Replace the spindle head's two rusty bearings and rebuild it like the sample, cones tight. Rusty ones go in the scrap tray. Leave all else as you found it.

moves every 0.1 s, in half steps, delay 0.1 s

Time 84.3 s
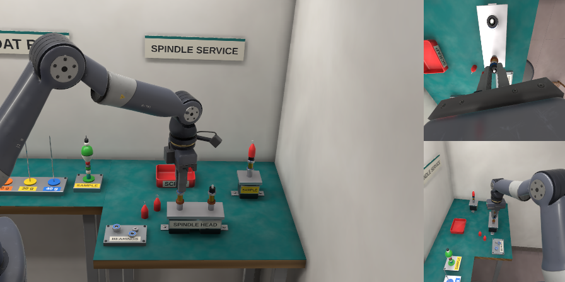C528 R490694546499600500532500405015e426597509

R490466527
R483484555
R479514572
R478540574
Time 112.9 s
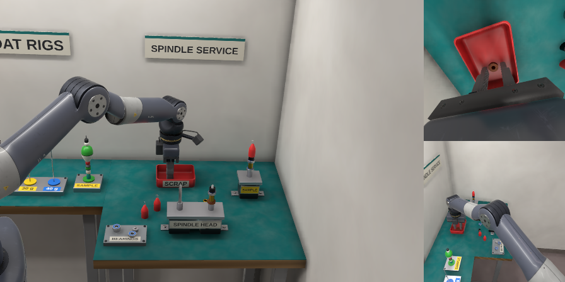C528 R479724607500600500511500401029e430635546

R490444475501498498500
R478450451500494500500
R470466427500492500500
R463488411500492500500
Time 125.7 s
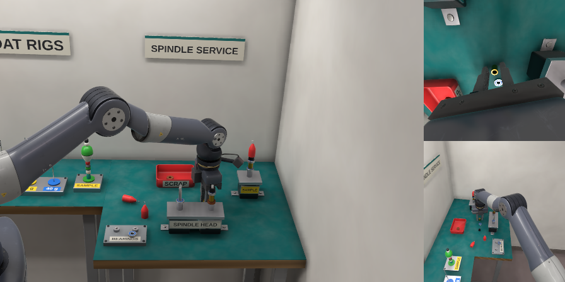C528 R508725574500600500533500406026e445634529

hold
hold
hold
hold
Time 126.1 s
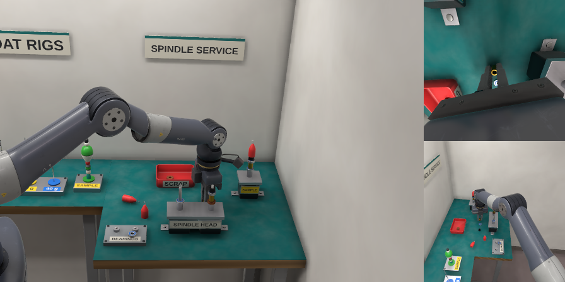C528 R508726574500600500533500406013e445634529

hold
R498494499
R498488499
R498480499
R499470497
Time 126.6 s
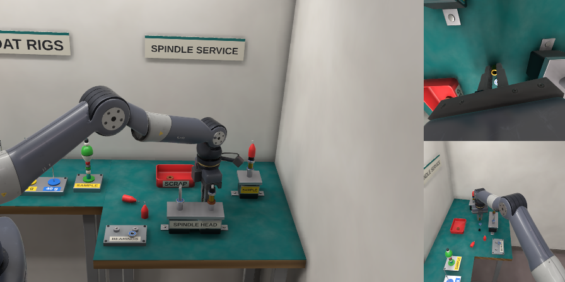C528 R508724574500600500533500406012e445633529

R501444498
R499418497
R495406492
R492400483
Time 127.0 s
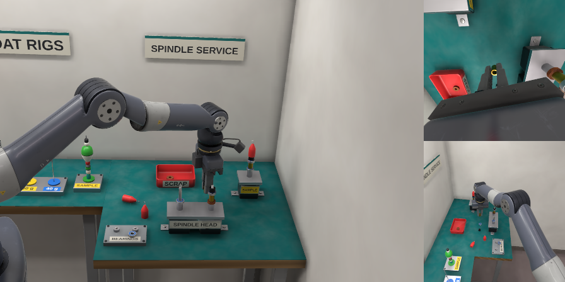C528 R508711574500600500533500406012e443628528

R481402470
R473410455
R464422440
R456436431
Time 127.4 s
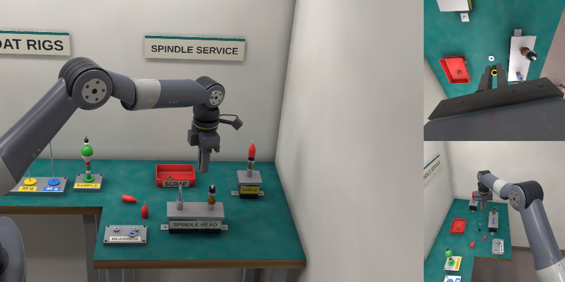C528 R504690566500600501533500406012e437614522

R450452425
R451466423
R460486435
R470502453
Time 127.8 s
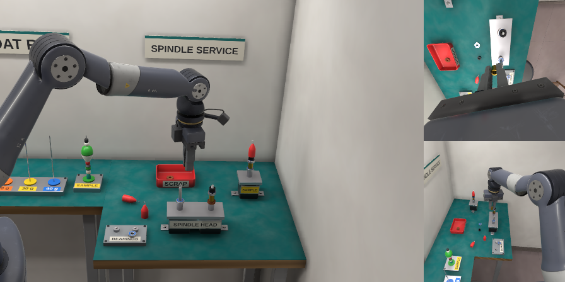C528 R493681550500600501533501406012e426597510

R484510476
R495510492
R498506499
R498502499
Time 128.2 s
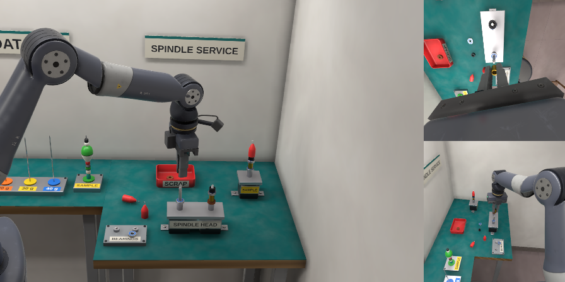C528 R491684546500600500533500406012e423594507

hold
hold
R500508500
R499518502
R499528502
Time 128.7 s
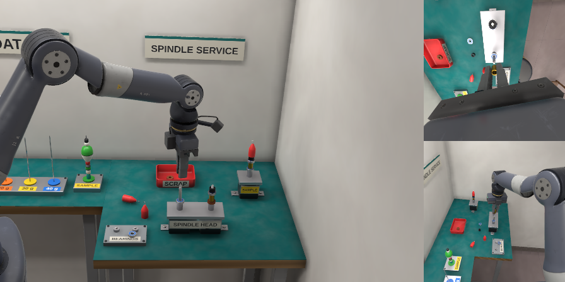C528 R491685546500600500533500406012e423594507

R498532499
R498532496
R499526497
R498530499
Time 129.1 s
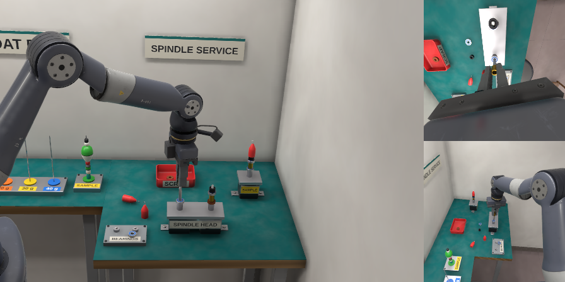C528 R491691547500600500533500406012e425596509

R498536499
R499538497
R499532497
R498520499
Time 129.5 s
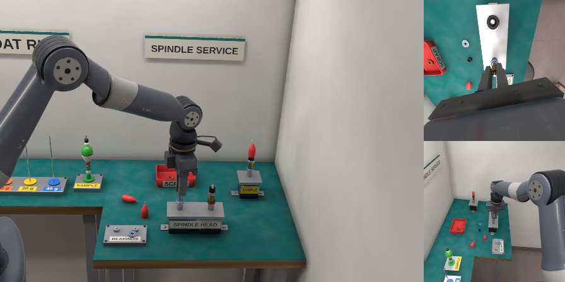C528 R491699547500600500533500406012e428599510

R498510499
hold
R499498497500500500512
hold
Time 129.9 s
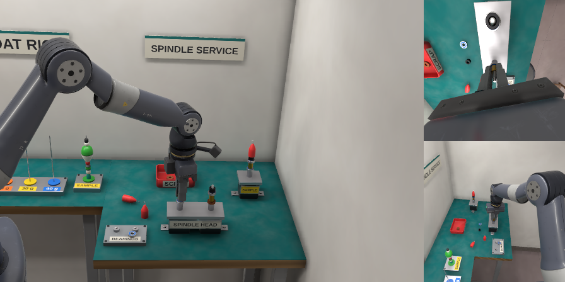C528 R491702547500600500533500406013e429600511

hold
hold
hold
hold
R498486499
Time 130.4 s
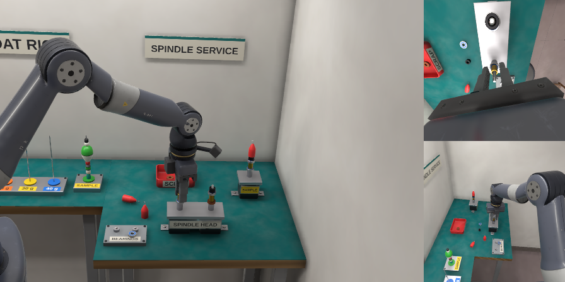C528 R491702547500600500533500406024e429600511

R498468499
R498444499
R501430503500500500503
R507446528
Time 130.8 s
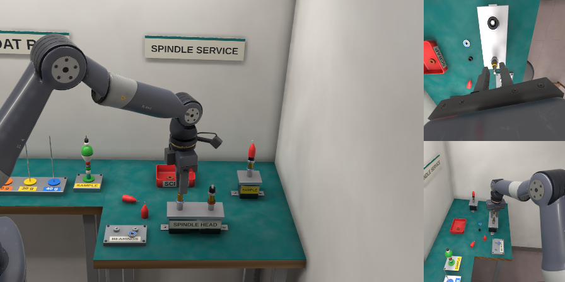C528 R491692547500600500533500406026e425596509

R517478557500500500506
R522514575
R523542580
R519566568
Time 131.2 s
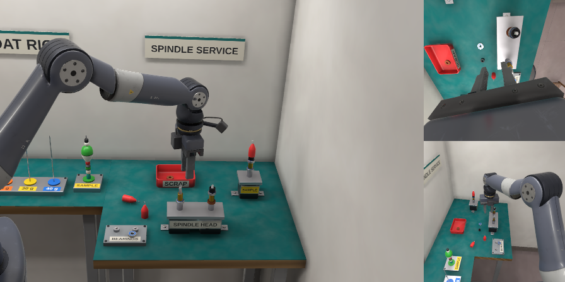C528 R495691560500600500533500406032e428601515

R514580553
R510588534
R505588519
R501574506
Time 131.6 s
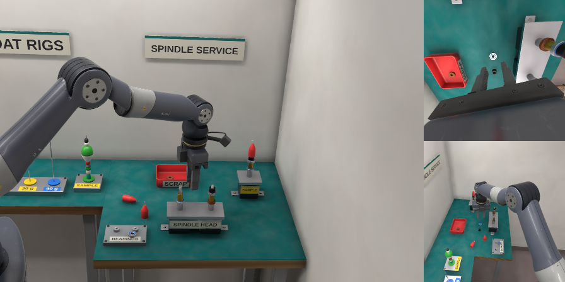C528 R498710571499600500533500406032e436615524

R498556499
R498536496
R499518497
R499506497
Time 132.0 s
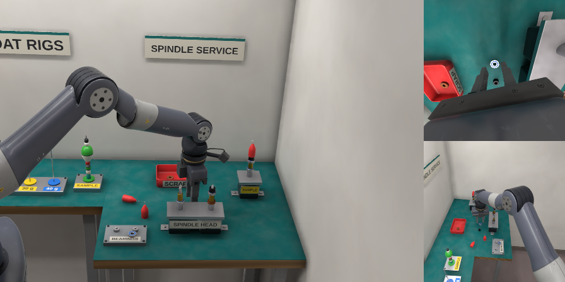C528 R498721571500600500533500406032e439621527

hold
R499498497
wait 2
R498504499
R498512499
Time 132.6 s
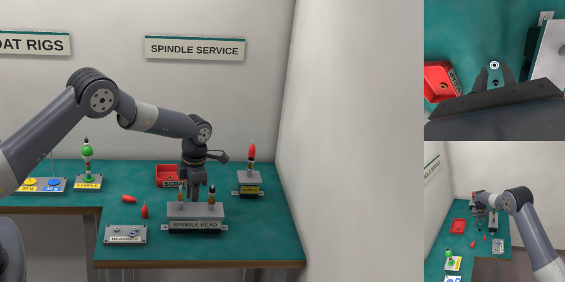C528 R498722571500600500533500406032e439622527

R499522497
R499524497
R499518497
R498510499
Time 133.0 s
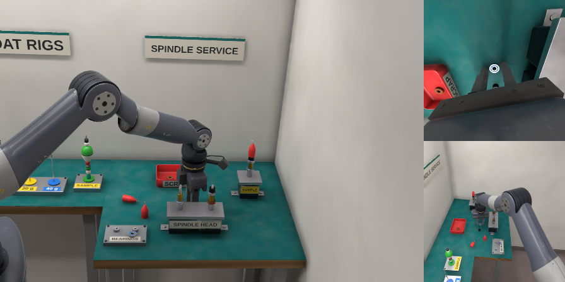C528 R498727571500600500533500406032e440624528

hold
hold
R499498497500500500468
hold
hold
